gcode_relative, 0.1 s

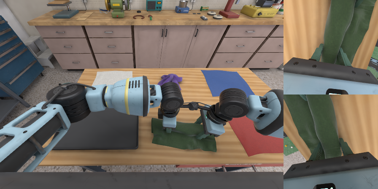R 375 -256 878, 0 14 -99, 98 -19 -2, 54. L 400 -126 880, 0 -15 -99, -98 18 -3, 47. Base. Head 0 49. Camera 169 0 1357, 66 0 -75, 0 -100 0

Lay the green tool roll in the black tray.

T1 G91 G1 X0.0 Y0.0 Z0.0 A0.0 B0.0 C0.0 S49.4
T2 G91 G1 X0.0 Y0.0 Z0.0 A0.0 B0.0 C0.0 S42.7
